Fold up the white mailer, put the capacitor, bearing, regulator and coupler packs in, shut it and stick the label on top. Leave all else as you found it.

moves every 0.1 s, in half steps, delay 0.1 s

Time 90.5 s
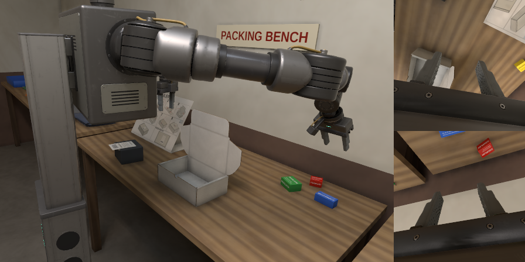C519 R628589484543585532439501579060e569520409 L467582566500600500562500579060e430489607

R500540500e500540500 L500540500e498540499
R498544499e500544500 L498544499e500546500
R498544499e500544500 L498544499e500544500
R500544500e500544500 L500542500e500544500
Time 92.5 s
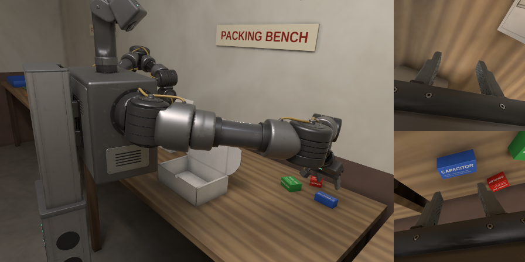C519 R628626484543585532439501579060e569558409 L467619566500600500562500579060e429526607

hold
hold
R500500500500500500540
R500500500500500500540
R500500500500500500540
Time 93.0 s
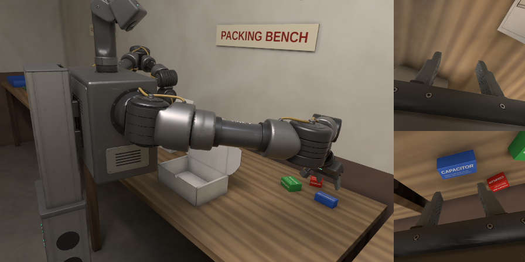C519 R628626484542585532439501579066e569558409 L467619566500600500562500579060e429526607

R500500500500500500532
hold
hold
R500506500
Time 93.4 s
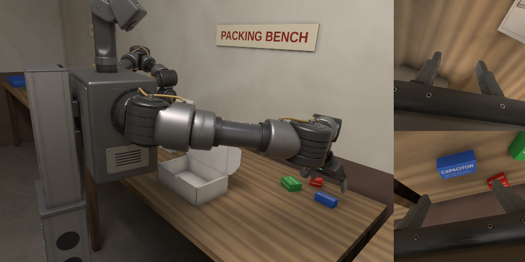C519 R628626484542585532439501579105e569558409 L467619566500600500562500579060e429526607

R502514501
R502530504
R504548505502498501500
R507562508
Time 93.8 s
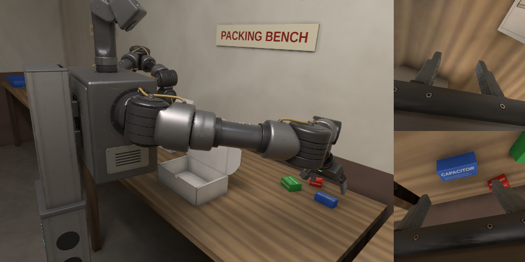C519 R629630485542585532439501579105e569561410 L467619566500600500562500579060e429527607

R509568507
R508558509
R506540505
R505520504
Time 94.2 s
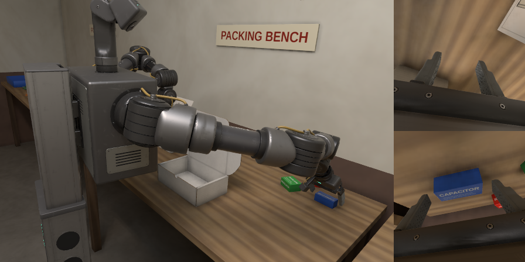C519 R630643487541585533438500579105e568568415 L467619566500600500562500579060e429527607

hold
L500500500
hold
hold
R500500500500500500465
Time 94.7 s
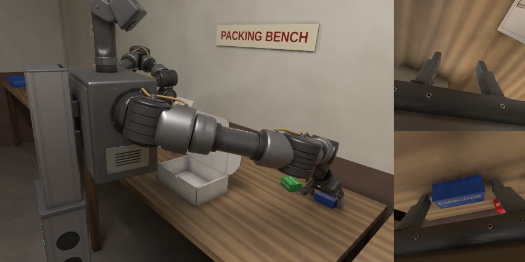C519 R631644487542585533438500579105e568569415 L467619566500600500562500579060e429527607

hold
hold
hold
hold
hold
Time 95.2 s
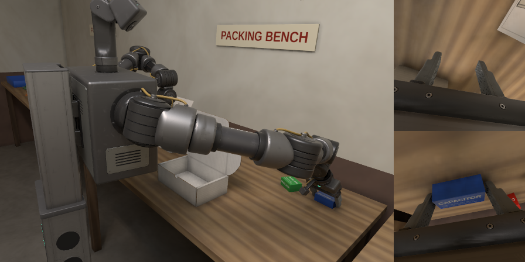C519 R631644487542585533438500579077e568569415 L467619566500600500562500579060e429527607

R498498499
R497490498
R495474496500500500496
R489450494e508466481
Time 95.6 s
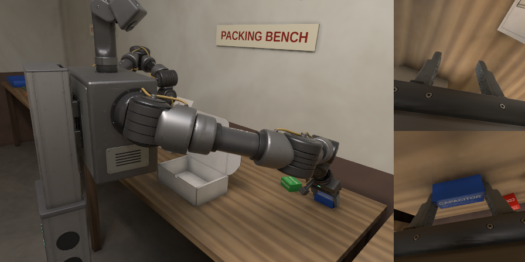C519 R631643487542585533438500579074e568568414 L467619566500600500562500579060e429527607

R479432488502496501500
R449434484506486502500
R416448478509476502500
R384464471513466503500
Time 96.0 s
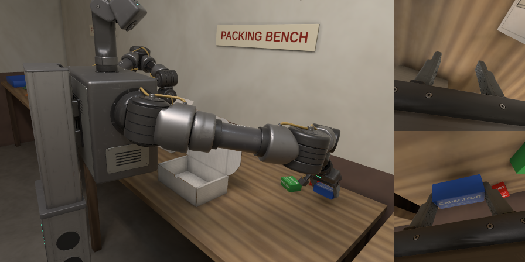C519 R623631484539584537434498575074e569561401 L467619567500600500562500579060e429527607

R366472467518460503500e478502372
R357480465518456503500e472500377
R353480464518456503500e465500385
R352482466518454503500e461502394
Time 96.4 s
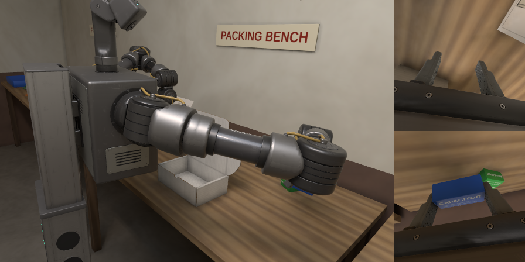C519 R597626477526580555416490553074e564561377 L467619566500600500562500579060e429527607

R353480464519454505500e458498404
R353480464519454505500
R352480469518456503500
R358482484514456501500
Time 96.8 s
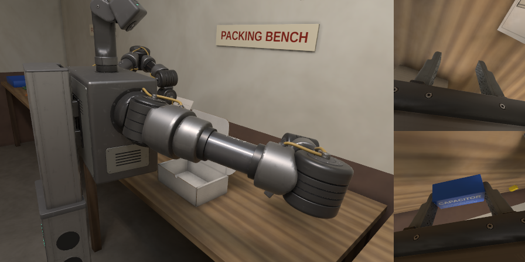C519 R568621470505572569404483524074e556561360 L467619566500600500562500579060e429527607

R360486501511456499500
R369490525505456496500
R375496547499456492500
R385500570493458489500e557514615
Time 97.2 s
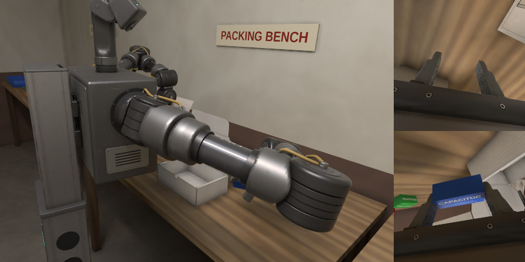C519 R540619471485568572401485494074e557564362 L467619566500600500562500579060e429527607

R387504584490458487500e564508659
R389504594488458486500
R392504594489458484500
R391504595488458483500
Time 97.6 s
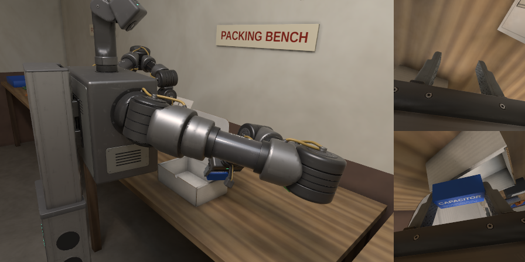C519 R517620488472575560406492466074e568565398 L467619566500600500562500579060e429526607

R393504592488460483500
R400504587489462484500e479470696
R413504577490466487500
R437502555495476491500
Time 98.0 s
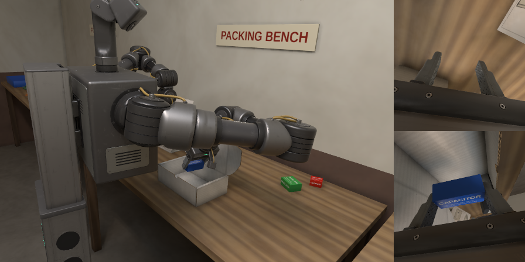C519 R499621505466582547417498444074e566562430 L467619567500600500562500579060e429527607

R459500534496484495500
R482500514
hold
hold
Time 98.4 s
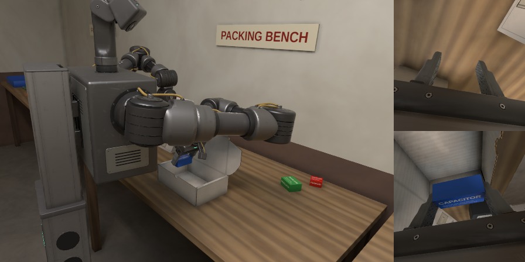C519 R489621513465585539425500434074e561559447 L467619567500600500562500579060e429527607

R500498500500500500500
hold
R500504500
R502514501500498500500
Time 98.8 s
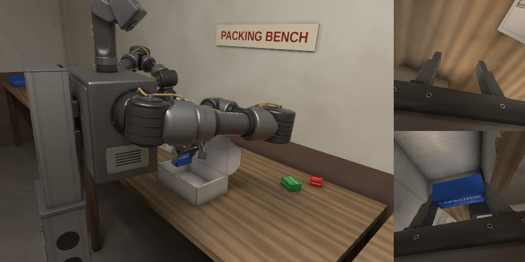C519 R489621513465585539425500434074e561559447 L467619567500600500562500579060e429527607

R503530502
R503548502500498500500
R503568500
R501580498
